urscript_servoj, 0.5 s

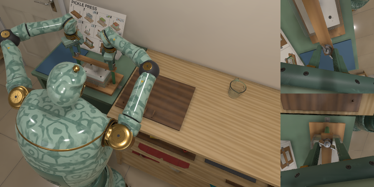R joints 121 5 -96 77 -106 111 111, 507 19 183, 0 0 -100, -97 -24 0, 39. L joints 131 47 -110 97 -105 110 -110, 512 259 184, -1 1 -100, -85 53 1, 28. Torso joints 258. Base. Camera -255 -451 1123, 55 21 -81, 39 -92 2
servoj([2.1064, 0.0934, -1.6721, 1.3407, -1.8544, 1.9373, 1.9355]) # right
rq_move(164) # right
servoj([2.2890, 0.8145, -1.9275, 1.7009, -1.8348, 1.9158, -1.9265]) # left
rq_move(189) # left
set_torso([0.258])
set_base([0.000, 0.000, 0.0000])

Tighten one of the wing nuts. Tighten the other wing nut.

servoj([2.1383, 0.0889, -1.6652, 1.3190, -1.8428, 1.9695, 1.9469]) # right
rq_move(125) # right
servoj([2.3275, 0.8026, -1.9292, 1.6789, -1.8241, 1.9562, -1.9872]) # left
rq_move(126) # left
set_base([0.000, 0.000, 0.0001])
